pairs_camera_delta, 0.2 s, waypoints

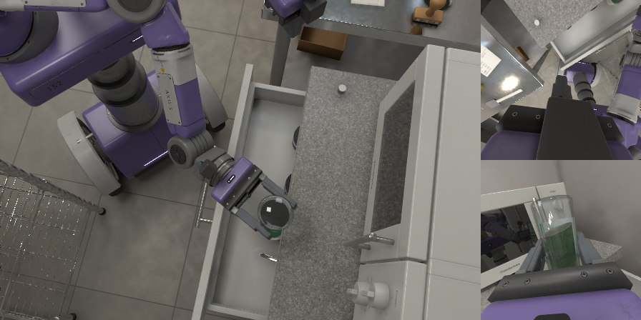R 68 105 784, 74 58 -33, -64 76 -10, 60. L 90 -231 753, 0 26 97, -83 54 -14, 0. Camera 1040, 0 -26 -97

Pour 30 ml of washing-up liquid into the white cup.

R: position x=+4 y=+0 z=+20 rotation rx=-2.9 ry=-2.0 rz=+0.5 grip=-10 | L: position x=+1 y=+0 z=+0 rotation rx=-0.1 ry=+0.0 rz=+0.0
